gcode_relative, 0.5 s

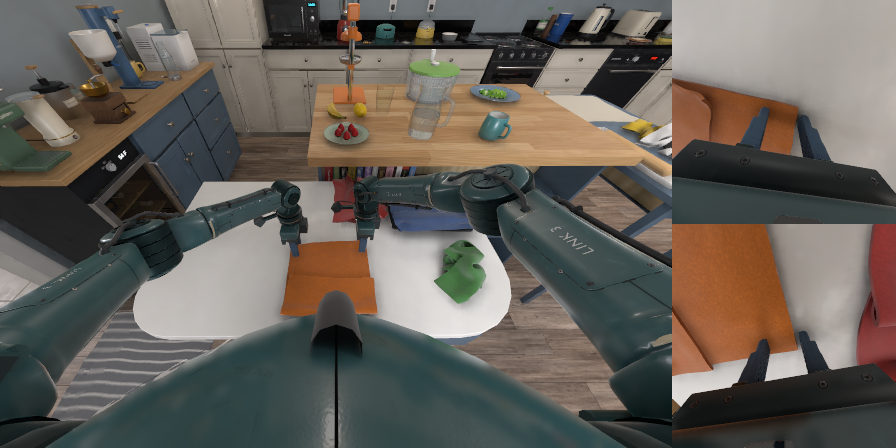R 540 -82 814, -8 0 -100, 100 0 -8, 42. L 523 126 815, -8 -2 -100, 100 0 -8, 41. Base. Head 0 49. Camera 105 0 1400, 66 0 -75, 0 -100 0

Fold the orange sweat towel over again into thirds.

T1 G91 G1 X-3.8 Y0.0 Z-0.3 A-0.1 B-0.3 C0.3 S21.3
T2 G91 G1 X-3.3 Y-0.6 Z0.3 A0.0 B-0.2 C0.0 S21.9
